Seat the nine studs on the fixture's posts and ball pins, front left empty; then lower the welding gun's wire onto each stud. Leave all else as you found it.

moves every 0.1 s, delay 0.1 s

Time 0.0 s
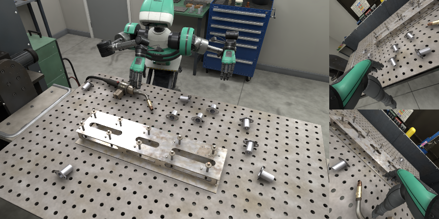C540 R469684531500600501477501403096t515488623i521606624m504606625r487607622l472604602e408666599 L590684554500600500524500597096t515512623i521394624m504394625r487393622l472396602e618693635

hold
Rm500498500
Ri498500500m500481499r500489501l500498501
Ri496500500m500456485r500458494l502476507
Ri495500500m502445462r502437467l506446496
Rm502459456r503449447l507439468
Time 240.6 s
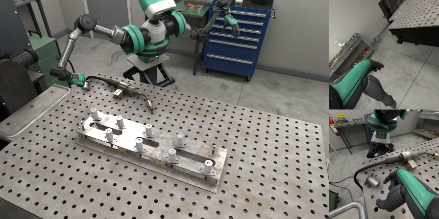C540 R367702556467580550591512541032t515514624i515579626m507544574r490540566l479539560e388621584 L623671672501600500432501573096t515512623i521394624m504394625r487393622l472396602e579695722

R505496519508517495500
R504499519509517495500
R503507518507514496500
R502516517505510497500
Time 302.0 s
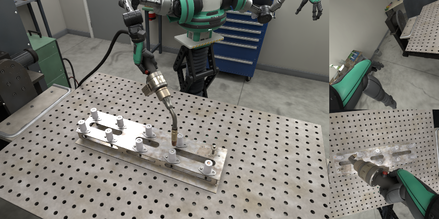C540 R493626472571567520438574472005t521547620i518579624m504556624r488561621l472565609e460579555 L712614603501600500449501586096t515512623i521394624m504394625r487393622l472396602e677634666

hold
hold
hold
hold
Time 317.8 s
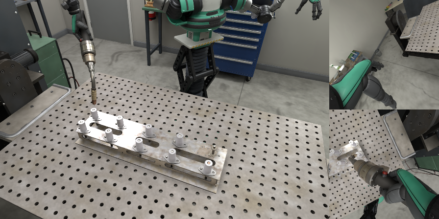C540 R405626546575567498433574490005t521548620i518579624m504556624r488561621l472565609e452573604 L712614603501600500449501586096t515512623i521394624m504394625r487393622l472396602e677634666

hold
R502499501
R503504501
R503506501
R502504500
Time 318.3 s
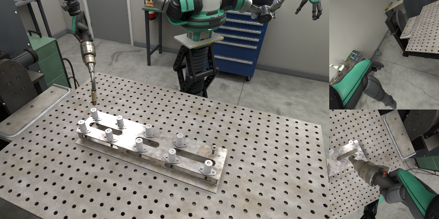C540 R405628546575567498433574490005t521548620i518579624m504556624r488561621l472565609e452574604 L712614603501600500449501586096t515512623i521394624m504394625r487393622l472396602e677634666

R501502500
R501500501
hold
hold
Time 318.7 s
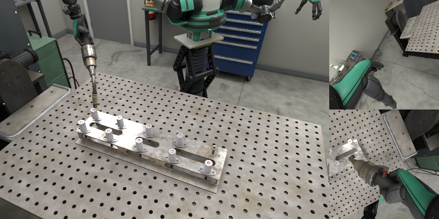C540 R406631546575567498434574490005t521548620i518579624m504556624r488561621l472565609e451575605 L712614603501600500449501586096t515512623i521394624m504394625r487393622l472396602e677634666

hold
R501494501
R501492501
R502488501
R506482498
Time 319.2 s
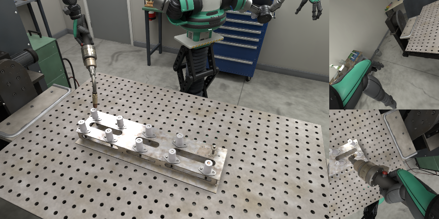C540 R406631546575567498434574490005t521548620i518579624m504556624r488561621l472565609e451575605 L712614603501600500449501586096t515512623i521394624m504394625r487393622l472396602e677634666

R512478494498499501500
R522478488498496501500
R531481483498495501500
R538485478498494501500e505486501
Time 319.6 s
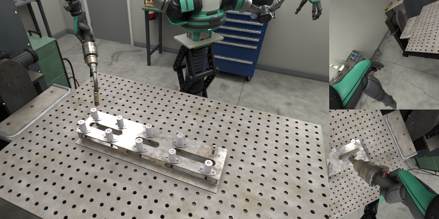C540 R410626543575567499434574488005t521548620i518579624m504556624r488561621l472565609e453572605 L712614603501600500449501586096t515512623i521394624m504394625r487393622l472396602e677634666

R540489476498493501500
R538494477498494501500
R532498481498495501500
R524499487498497501500
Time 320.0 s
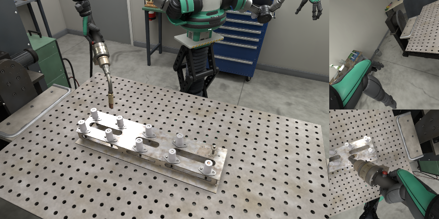C540 R425624534575566507435574482005t521548620i519579624m504556624r488561621l472565609e455568605 L712614603501600500449501586096t515512623i521394624m504394625r487393622l472396602e677634666

R516499491498498501500
R510498495
hold
R502495501498500502500
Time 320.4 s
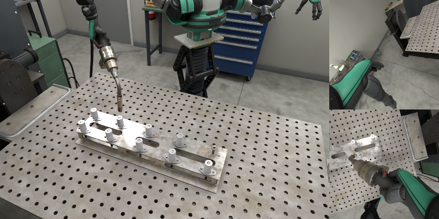C540 R432626529574566510437575480005t521548620i519579624m504556624r488561621l472565609e455568604 L712614603501600500449501586096t515512623i521394624m504394625r487393622l472396602e677634666

hold
hold
hold
hold
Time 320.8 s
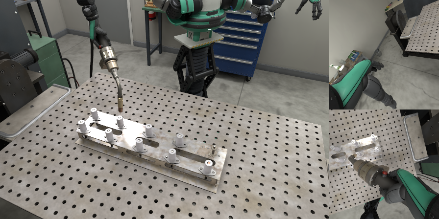C540 R433626529574566510436574479005t521548620i519579624m504556624r488561621l472565609e455568604 L712614603501600500449501586096t515512623i521394624m504394625r487393622l472396602e677634666

hold
hold
hold
hold
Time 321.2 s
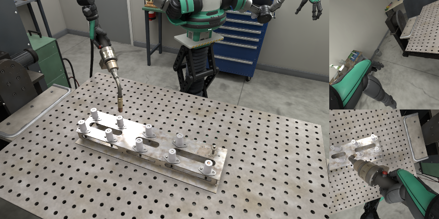C540 R433626529574566510436574479005t521548620i518579624m504556624r488561621l472565609e455568604 L712614603501600500449501586096t515512623i521394624m504394625r487393622l472396602e677634666

hold
hold
hold
hold
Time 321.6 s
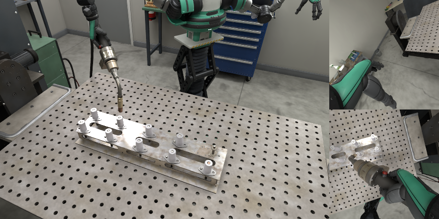C540 R433626529574566510436574479005t521548620i518579624m504556624r488561621l472565609e455568604 L712614603501600500449501586096t515512623i521394624m504394625r487393622l472396602e677634666

hold
R502499501
R502504500
R502506500
R502505500
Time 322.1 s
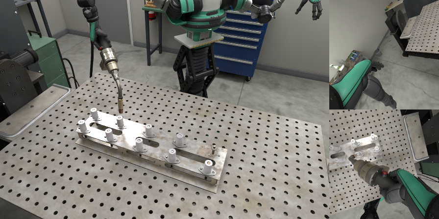C540 R433629529574566510436574479005t521548620i518579624m504556624r488561621l472565609e454568604 L712614603501600500449501586096t515512623i521394624m504394625r487393622l472396602e677634666

R501502501
R501500502
hold
R501495501
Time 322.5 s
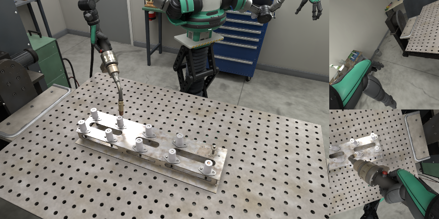C540 R433632529574566510436574479005t521548620i519579624m504556624r488561621l472565609e454569604 L712614603501600500449501586096t515512623i521394624m504394625r487393622l472396602e677634666

hold
hold
hold
hold
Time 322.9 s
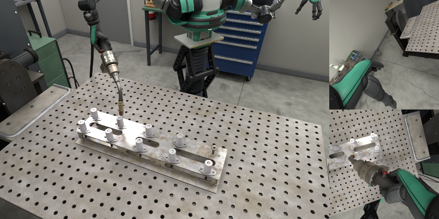C540 R433632529574566510436574479005t521548620i519579624m504556624r488561621l472565609e454569604 L712614603501600500449501586096t515512623i521394624m504394625r487393622l472396602e677634666

R501495500
hold
hold
hold
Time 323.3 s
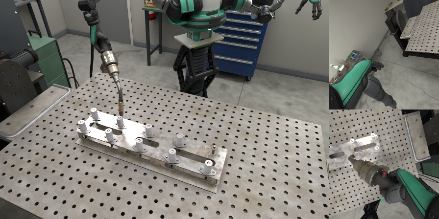C540 R433632529574566510436574479005t521548620i519579624m504556624r488561621l472565609e454569604 L712614603501600500449501586096t515512623i521394624m504394625r487393622l472396602e677634666

R501490501
R503485500
R510479495498500501500
R520477490498498501500
